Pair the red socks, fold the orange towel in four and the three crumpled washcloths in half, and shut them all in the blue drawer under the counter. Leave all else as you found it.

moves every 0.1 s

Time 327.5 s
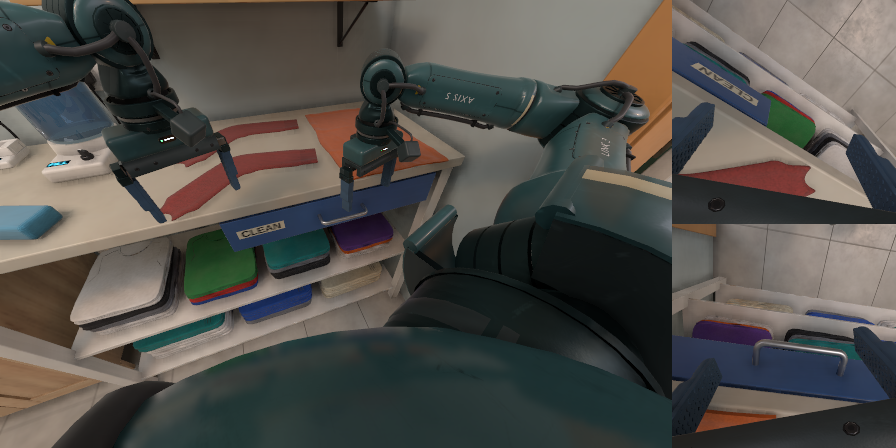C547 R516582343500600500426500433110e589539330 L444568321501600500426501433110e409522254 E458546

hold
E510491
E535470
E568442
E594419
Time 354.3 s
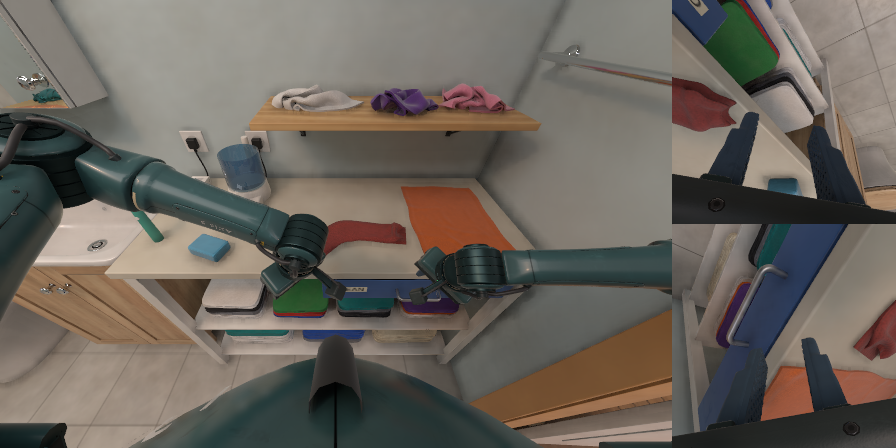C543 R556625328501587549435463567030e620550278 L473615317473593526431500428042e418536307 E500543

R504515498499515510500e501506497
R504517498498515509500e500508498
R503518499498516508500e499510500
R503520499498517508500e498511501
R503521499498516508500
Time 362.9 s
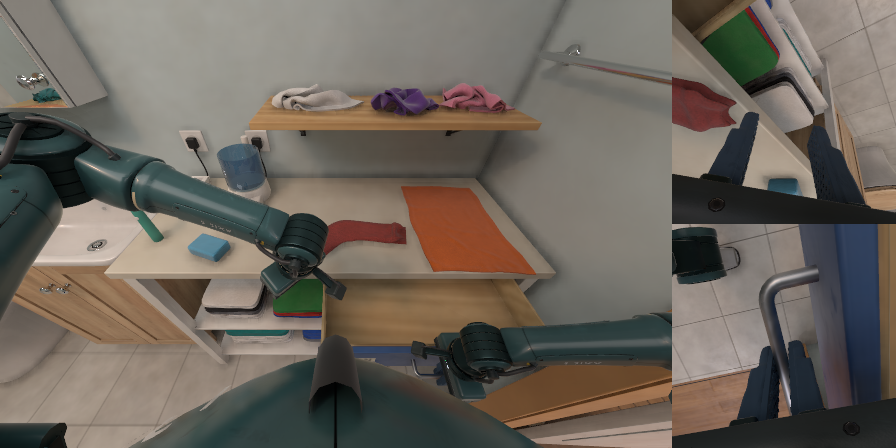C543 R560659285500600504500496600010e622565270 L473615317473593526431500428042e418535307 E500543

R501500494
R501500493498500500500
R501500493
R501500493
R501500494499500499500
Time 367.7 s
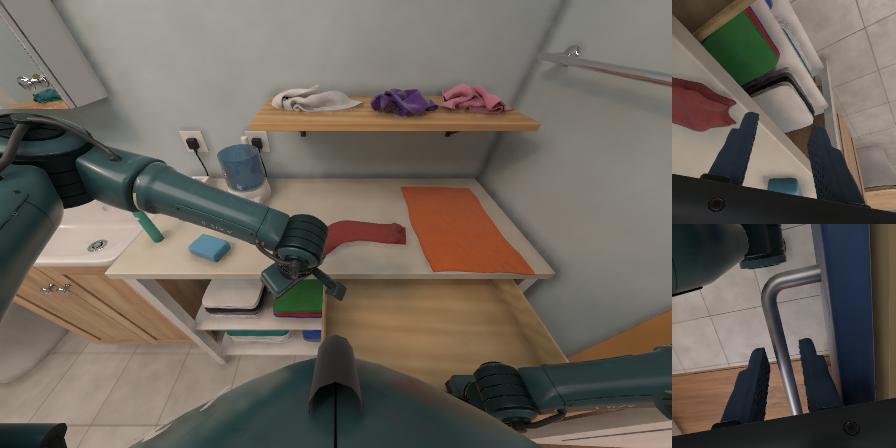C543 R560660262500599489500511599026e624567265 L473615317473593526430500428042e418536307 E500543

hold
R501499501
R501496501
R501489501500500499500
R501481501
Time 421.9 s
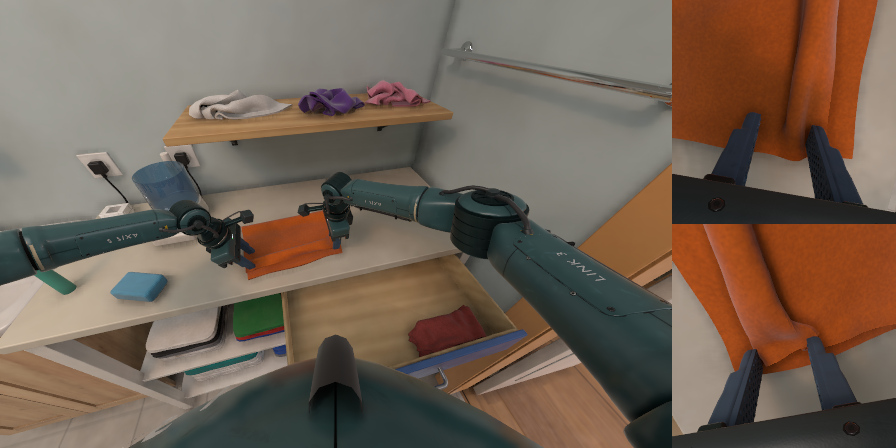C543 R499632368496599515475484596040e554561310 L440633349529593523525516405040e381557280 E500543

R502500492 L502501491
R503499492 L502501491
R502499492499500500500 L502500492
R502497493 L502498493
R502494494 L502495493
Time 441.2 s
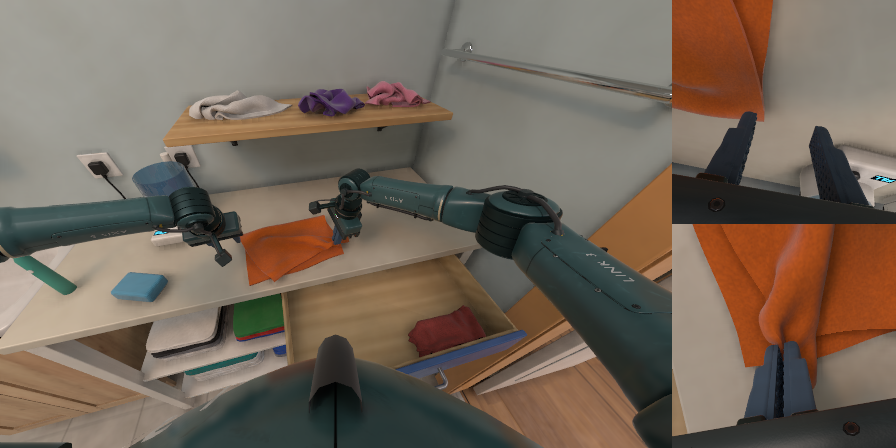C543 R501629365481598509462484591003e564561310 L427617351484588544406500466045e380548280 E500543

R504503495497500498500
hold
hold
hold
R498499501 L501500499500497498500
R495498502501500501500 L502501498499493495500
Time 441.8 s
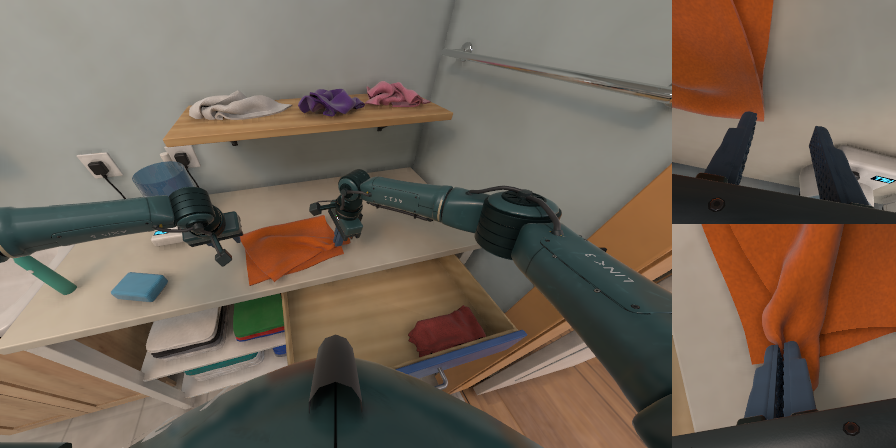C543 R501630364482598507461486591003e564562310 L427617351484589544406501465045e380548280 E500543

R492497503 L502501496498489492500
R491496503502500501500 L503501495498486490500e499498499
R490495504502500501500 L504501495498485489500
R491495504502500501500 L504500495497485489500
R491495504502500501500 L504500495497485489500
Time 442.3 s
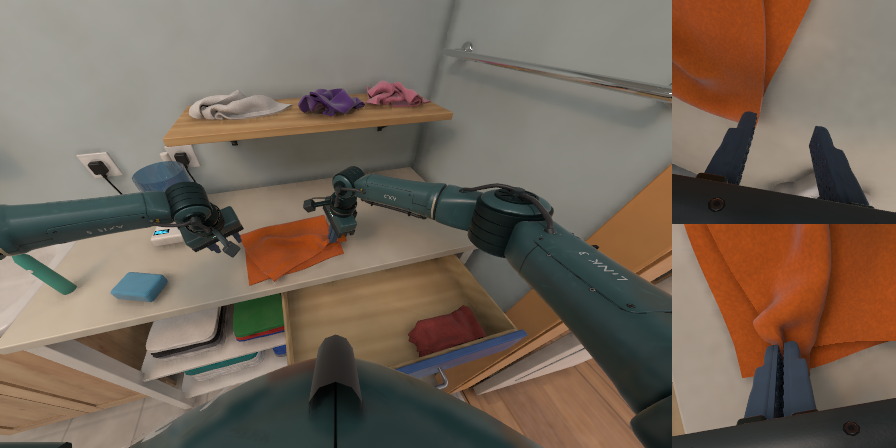C543 R497628366481598510462483591003e561561310 L429617349490592537419514444045e379548280 E500543

R490496504502500501500 L504501495498485489500
R490496504502500501500 L504501495498486489500
R491496504502500501500 L504501495497486489500
R491496503502500501500 L505501495497485489500
R490496503502500501500 L505500495497485489500
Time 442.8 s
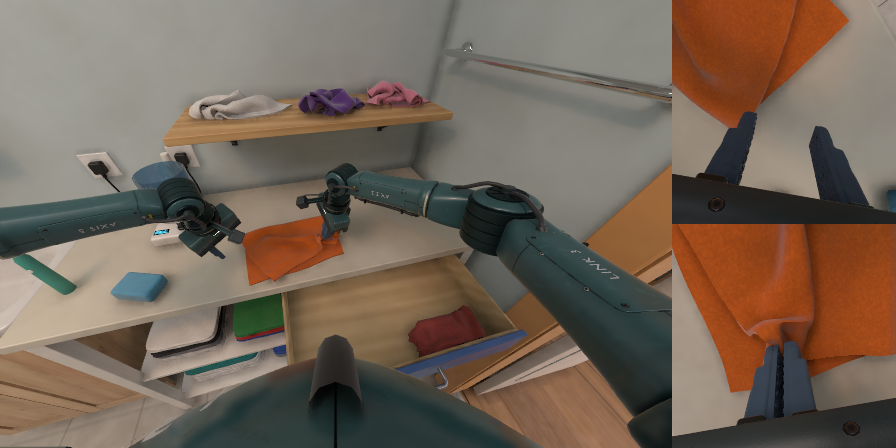C543 R492625367479597514462479590003e557560310 L431618346500595531441525423045e378549278 E500543

R491496503502501501500 L504500496498487491500
R493496503 L503500497498489492500
R495498503501500500500 L503500497499492494500
R496499502 L501500498499494496500
R498499501501500500500
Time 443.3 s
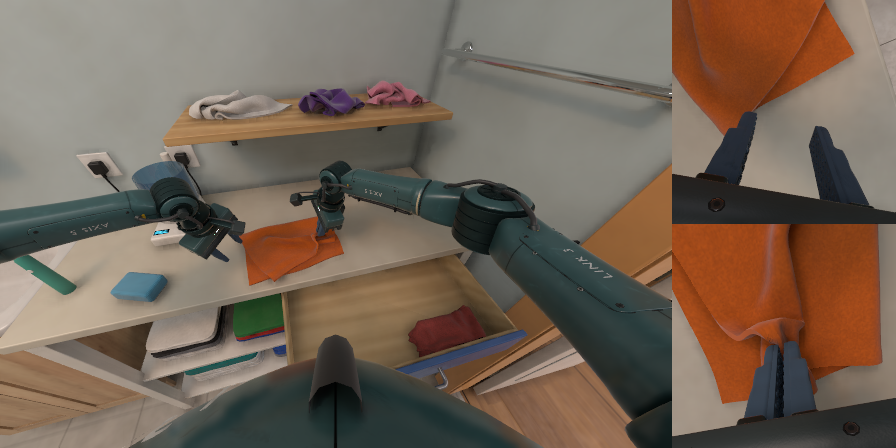C543 R488624369478596516463477590003e554560310 L432618344507596529459529413045e377550276 E500543

L500500500500499499500
hold
hold
hold
R500496499500500500518 L501500499499497498494
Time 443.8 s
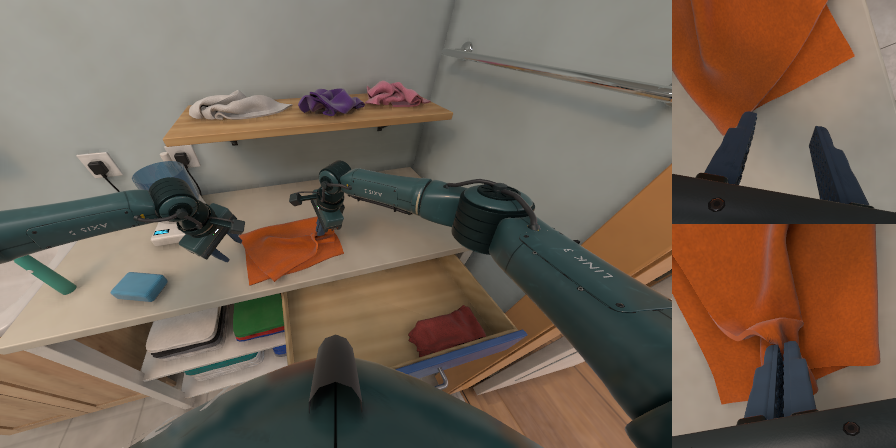C543 R488624369478596517463476590005e554559310 L432618344507596529461529413044e377550276 E500543

R501492499499500500500 L503500497497493496500
R501489500499500499500 L504501496496489494494
R502488500498500498500 L506501495495487492500
R502489499498499498500 L506502494495486492494
R503491499 L507502494495485492500
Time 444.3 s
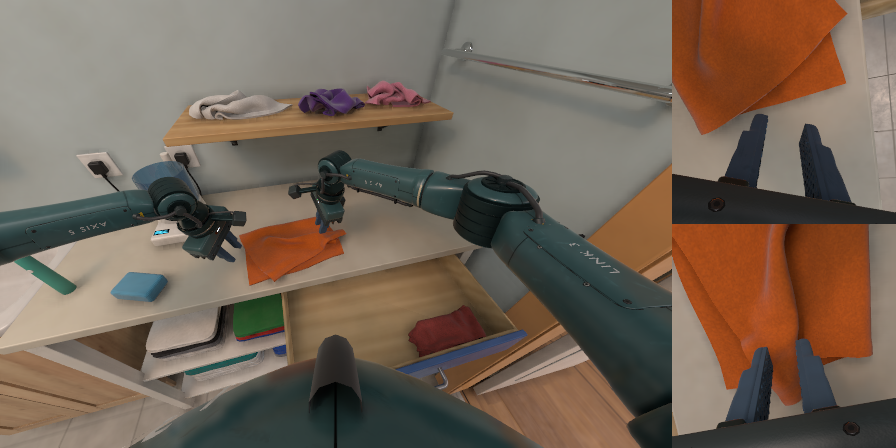C543 R489618369480597514462479590021e554556311 L435618342514596523484525405028e377551275 E500543

R504494499498500499500 L508502495495485491494
R505496499498500498500 L508502496495486491500
R505498498498499498500 L507503495495486491500
R506499497498499498500 L507503495495485492500
R508500497497500498500 L509504496495485492500
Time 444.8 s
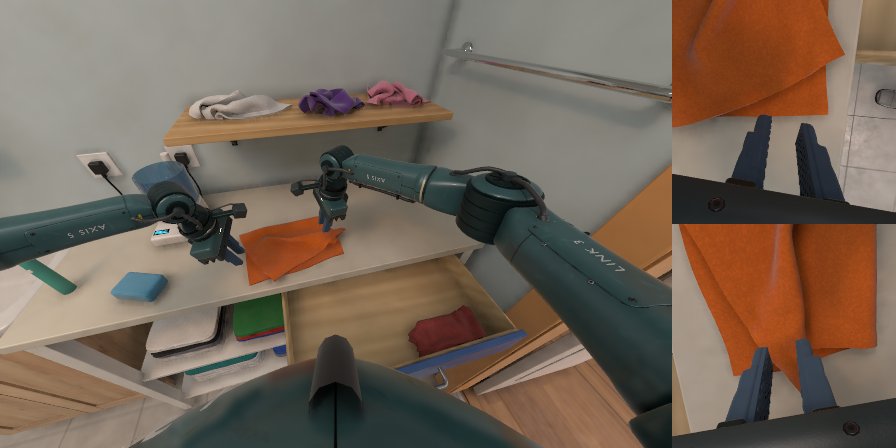C543 R492616368483598510460484590021e555555311 L439619340523595519514516402022e376553274 E500543

R509502496496500497500 L510506496494486492500e500501500
R512509492494500496500 L509510496494487493500e502501503
R514515488493500495500 L508513497494488494500
R515518488493500496500 L507515497494490495500
R512514490494500497500 L506512498496492496500
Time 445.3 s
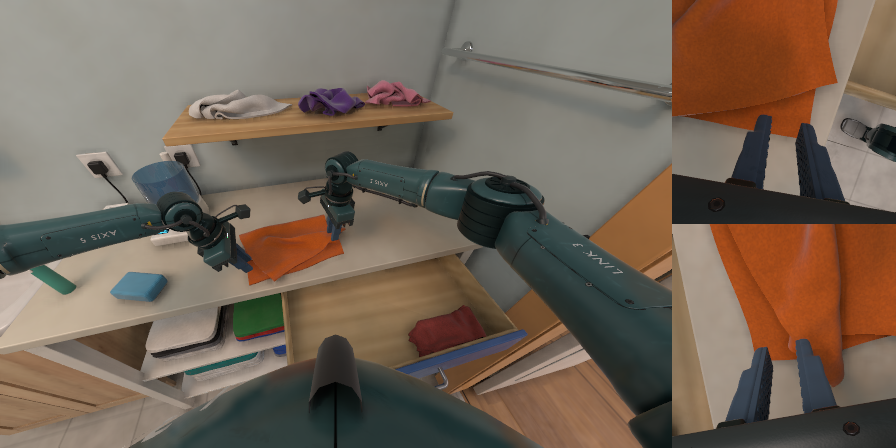C543 R498622363490599500460496591021e556557311 L443625338530594515536503407022e377554276 E500543

R509512492496500498500 L504509499497495498500
R506508494497500498500 L503506499498497498500
R504505497 L502504500499498499500
L500501500
R500500500
hold
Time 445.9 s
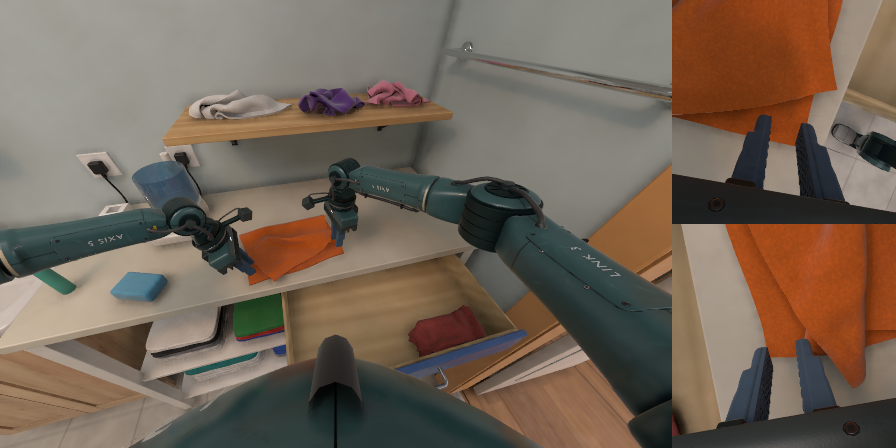C543 R501625361492600496460500592021e557559311 L444627338531594514540500408022e378556276 E500543

L500501500
R500503500 L500503499
R501506500 L500506498
R503511501 L500508498
R503513501 L500510497
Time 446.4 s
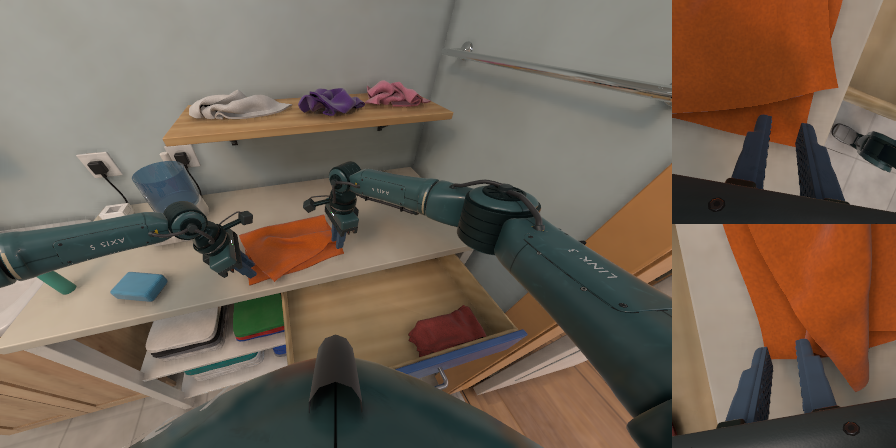C543 R501628361492600496460500592021e557560310 L444630337531594514540500408022e378557276 E500543

R503513500 L500510497
R502510500501500500500 L499509498
R502508501 L499507499
R501506500 L500505499
R501503500
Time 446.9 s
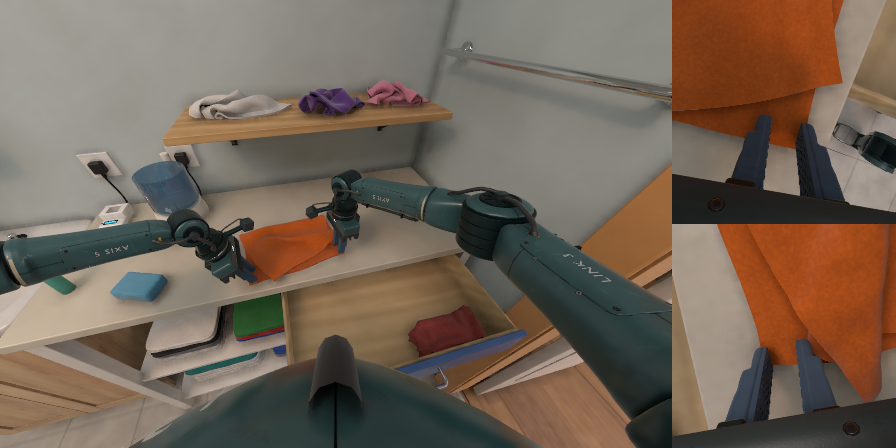C543 R502633361492600497460499592021e557562310 L444634336531594514540500408022e378558276 E500543

hold
L500500500
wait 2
R500501500 L500501500
R500503500 L500503500
R500504500 L500504500
R500503500 L500504500
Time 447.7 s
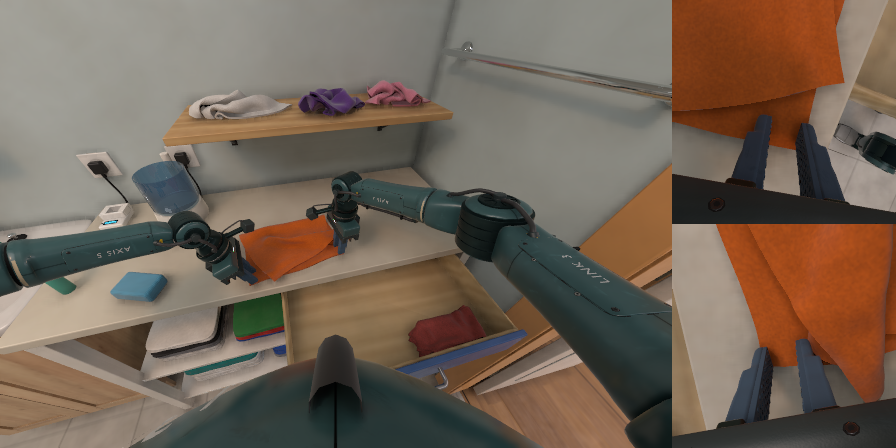C543 R502634361492600497460500592021e556563310 L444635336531594514540500408022e378559276 E500543

R500503500 L500503500500500500497
R500503500 L500503500
R500503500 L500504500
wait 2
R500503500
L500503499
hold
R500503500
L500503500499500500503
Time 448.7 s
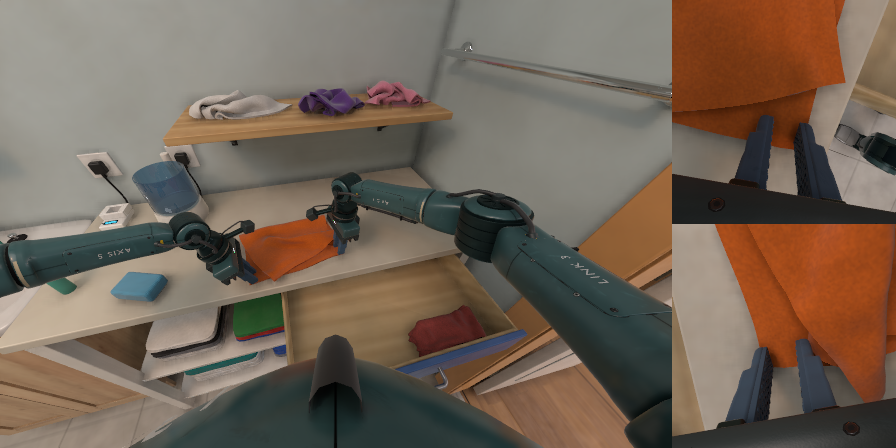C543 R502634362492600497460499592021e556563310 L444635336531594514540501408019e378559276 E500543

hold
hold
L500503500500500500497
hold
hold
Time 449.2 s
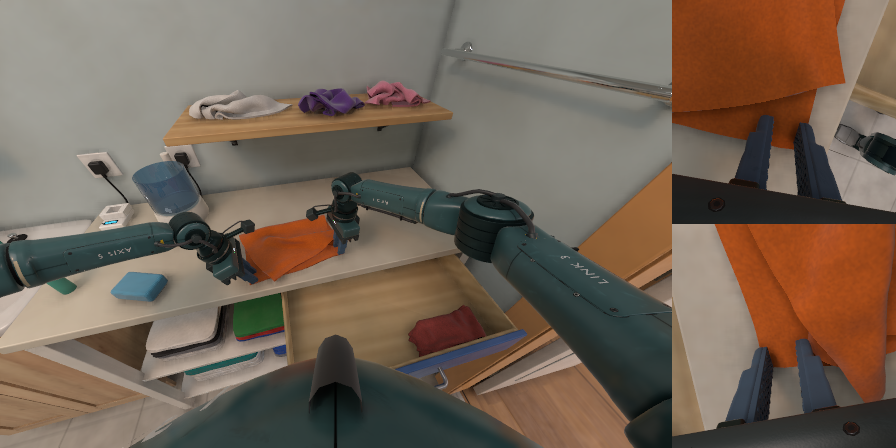C543 R502634362492600497460499592021e556563310 L444635336532594514540501408019e378559276 E500543

R500503500500500500493 L500503499499500500493
L499503500
R500503501499500500494 L499504501500500500495
R500503501499500500494 L499504502
R499503501500500500496 L499503501499500501497
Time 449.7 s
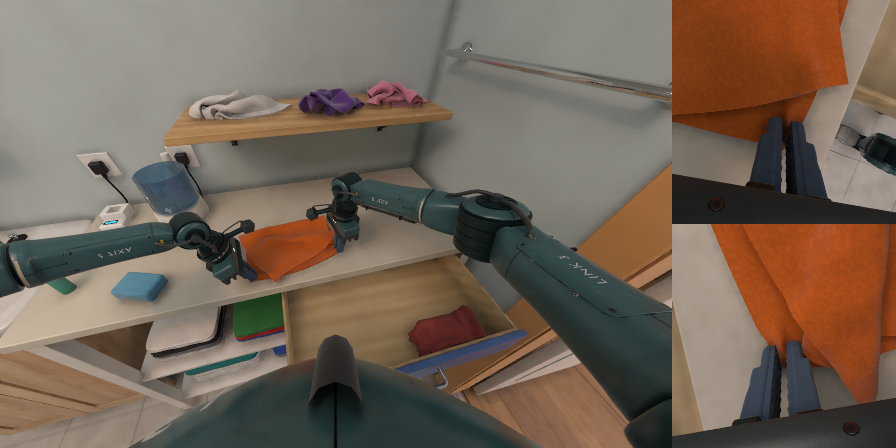C543 R502634362491600497460499592007e556563310 L444635337532594515540501408006e378559277 E500543

R499503501 L498504502
R500503501500500500497
L499503501500500500500
hold
R500503501 L499504501500500500504
hold
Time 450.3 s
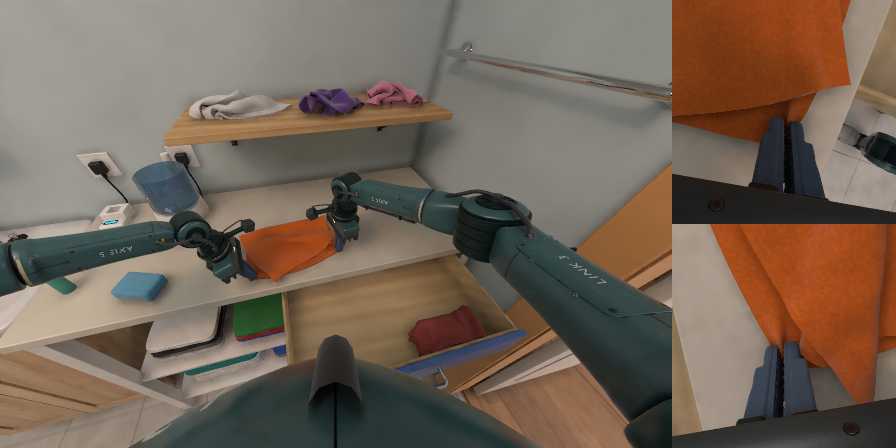C543 R502634362491600497460499592004e555563310 L444635337531594514540501408004e379559277 E500543

R500504501499500499504
hold
R500503501500500500500
hold
hold
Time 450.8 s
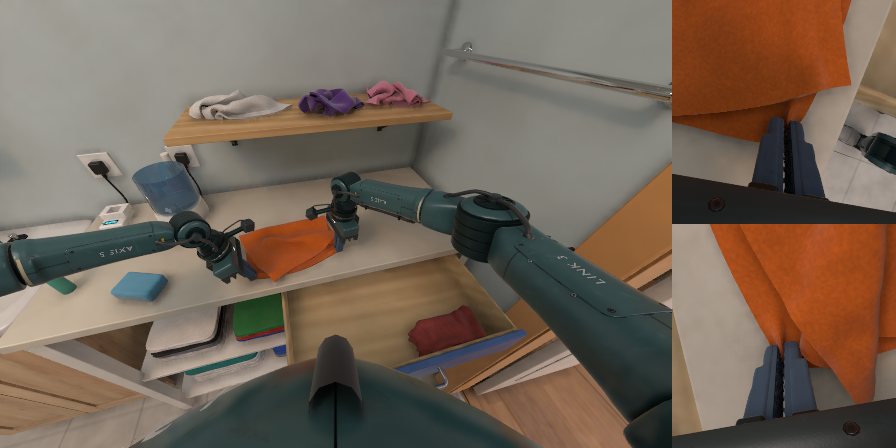C543 R502634362492600497460499591004e555563310 L444635337531594514540501408004e378559277 E500543

hold
hold
R500495501501501500500 L499495501
R500485502 L498485502501500501500
R500472503502501500500 L498472503502500501500
R499463502503501500500 L498464503503501502500
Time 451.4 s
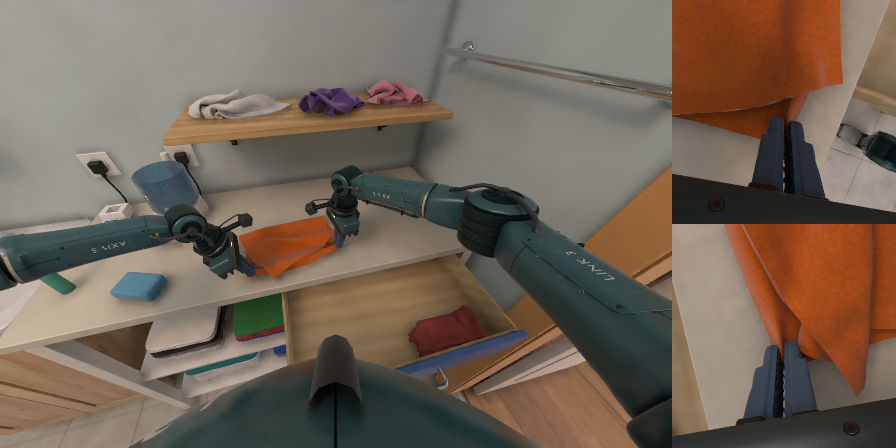C543 R502628362492600499461498592004e557560310 L443629337531594516540502408004e378557275 E500543

R500459502505502501500 L498461504504501502500
R500460502505502501500 L499461505504502502500
R500461502505502502500 L498461506505502502500
R500461502506502502500 L498461507506502503500
R500461502506502502500 L498460507507502503500e496484496
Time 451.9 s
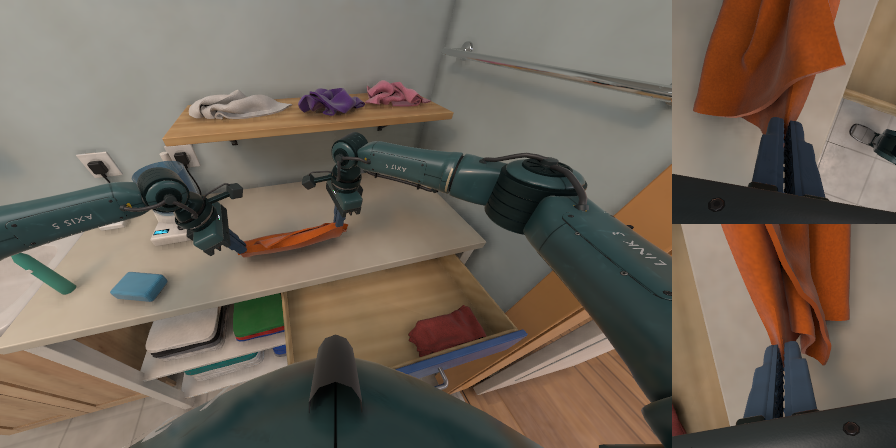C543 R502607363489599509464488593004e565549311 L442609340528593523536512408003e375550274 E500543

R500461502506502502500 L498461507506502503500
R500461502506502503500 L498461507506502502500
R500461503506502503500 L498461507506502502500
R500460503506502502500 L498460505507502503500
R500460502507502502500 L499460503507502503500
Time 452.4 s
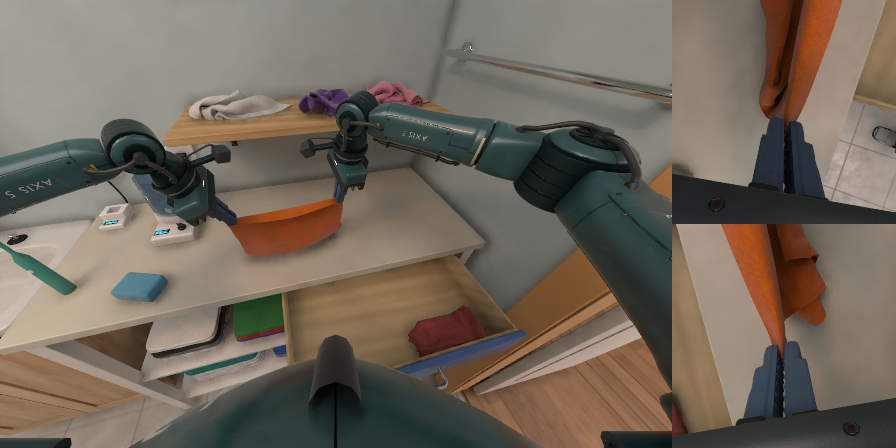C543 R502587364486597520468476592004e570539310 L441588344524591533532524408003e375544273 E500543

R500460499506502502500 L499461501506502502500
R501461497505502502500 L500461499505502501500
R502461494505503501500 L501461496505502502500
R503462491505503501500 L501462494505502502500e500485497
R503463488505502501500 L502463492505503502500
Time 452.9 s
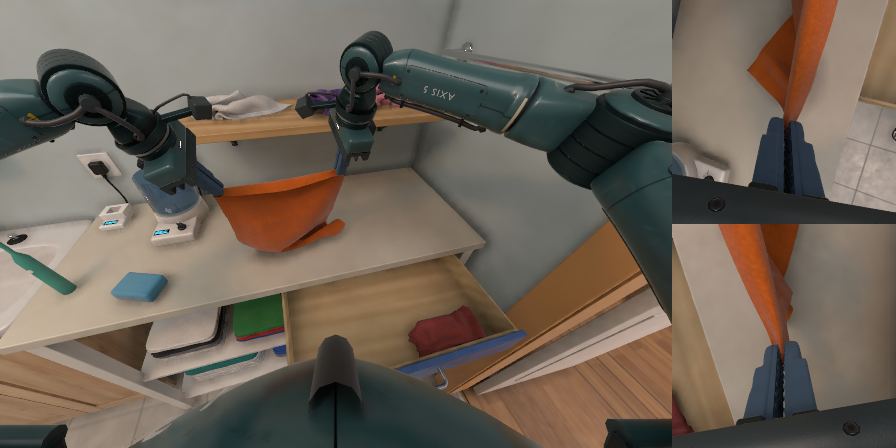C543 R502566362484594531473466590004e574529308 L442567343523588541528534410003e375538272 E500543

R504463486505502502500 L502464491505502501500
R504464484505502502500 L503465490505502501500
R505466483505502501500 L503466488505502502500
R506467481504502501500 L504467485504502502500
R506468478503501501500 L505468482503501501500
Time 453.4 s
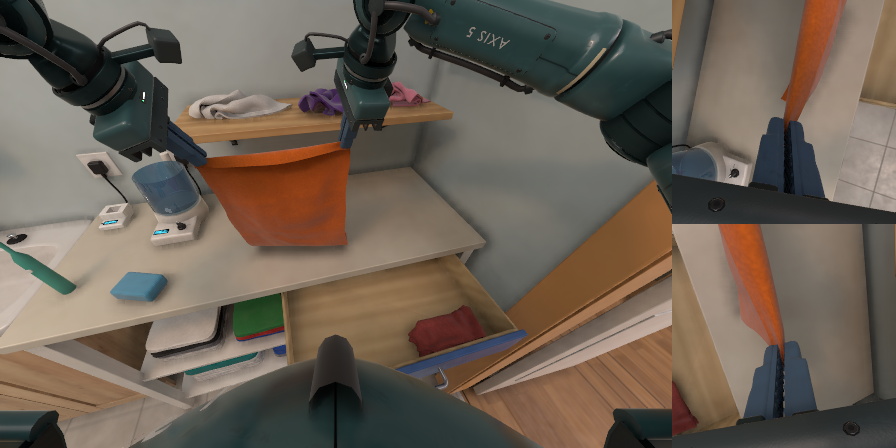C543 R505548353483590540477457587004e580520304 L443549337522585547524543413003e375532270 E500543

R506470475502500501500 L506470478503501501500
R507473473502500500500 L507473474
R508476471 L508477470502500500500
R508482470501500500500 L508483469
R507495474e514493491 L506496473501500501500
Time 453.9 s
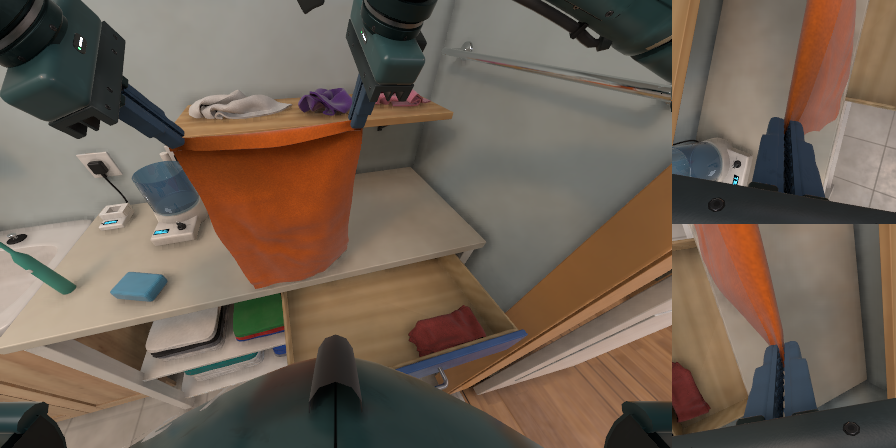C543 R508534339482588543478454586004e585514299 L447536323522583551523546414003e375527268 E500543

R505508480 L505508480
R503515488500500500500 L503514488
R502514494 L502514493
R501508497 L501508497
L500503499
